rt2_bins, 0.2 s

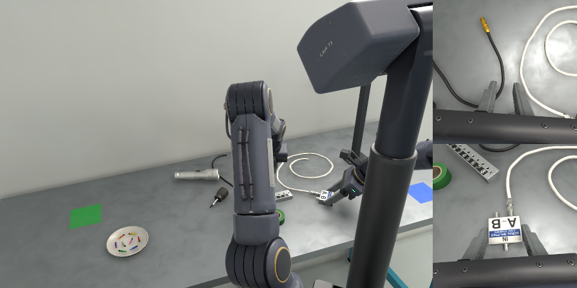R 553 114 20, -1 64 -77, 100 1 0, 54. L 567 327 71, 35 13 -93, 35 -94 0, 26. Camera -459 33 802, 78 37 -50, 40 -92 -6

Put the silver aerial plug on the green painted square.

0 128 128 128 128 128 128 152 126 116 133 127 132 83 111
